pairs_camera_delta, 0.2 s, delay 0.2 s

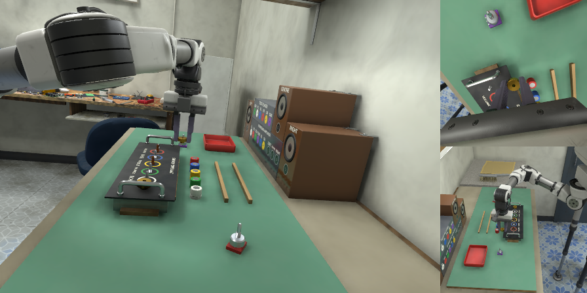R -103 -25 743, -12 96 26, 99 12 3, 24. Base. Camera 272, 12 -95 -27

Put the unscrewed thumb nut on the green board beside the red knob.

position x=+30 y=+27 z=+15 rotation rx=-3.7 ry=+34.3 rz=+9.4 grip=-24 | base forward=+0 left=+0 turn_left=+0.0
